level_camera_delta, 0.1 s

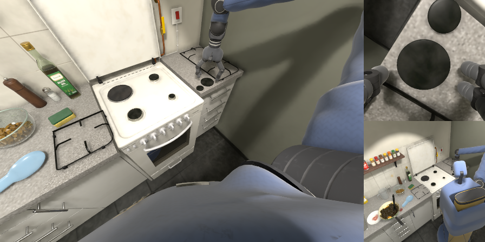R 167 466 680, 0 100 0, -92 0 39, 95, tips 0 -60 177, 15 58 178, -15 57 178. Base. Camera 514, 0 82 58, 100 0 0

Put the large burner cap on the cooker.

R500504500500500500501t500500500i500501500m500500500 B500500500
